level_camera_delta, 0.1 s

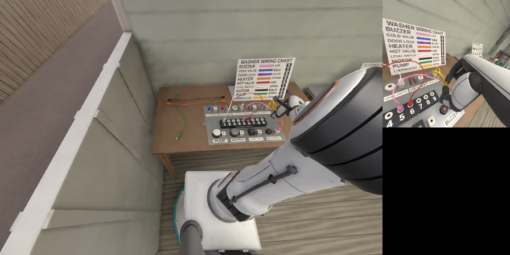R 491 569 487, -6 93 36, 73 -21 65, 1, tips 25 51 154, 27 80 157, 9 65 86, -15 62 77, -32 60 70. Base. Head 0 56. Camera 751, 0 83 55, 100 0 0

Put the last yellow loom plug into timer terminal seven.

R456528500512496526499t503516492i503484491m500500501r500500501l501499502 B500500500
